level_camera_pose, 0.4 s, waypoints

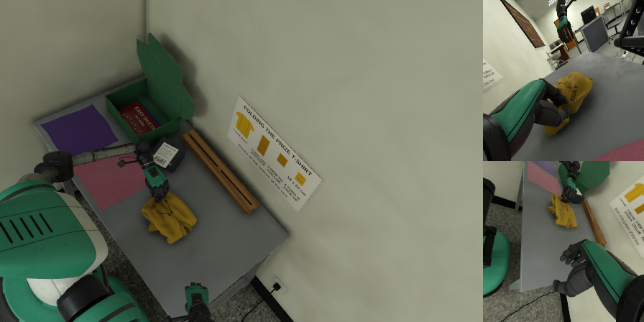R 95 1404 316, 1 100 0, -12 0 99, 44, tips 15 17 124, 21 77 126, 4 77 126, -13 77 122, -28 79 110. L -73 1497 758, 15 91 -39, -61 40 69, 1, tips 16 -41 123, 21 -58 126, 4 -56 125, -13 -54 122, -28 -57 110. Base. Camera 1534, 16 82 54, 98 -19 0
R524851329501600500488500599044t500500500i500500500m500500500r500500500l500500500 L482874439515591461439540569001t500500500i500500500m500500500r500500500l500500500 B500500500

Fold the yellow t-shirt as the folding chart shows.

R516852344501600500486500599045t500499500i500499500r500501500 L482874440514592463439537570028t499518501i500488499m500486500r500485500l500484500
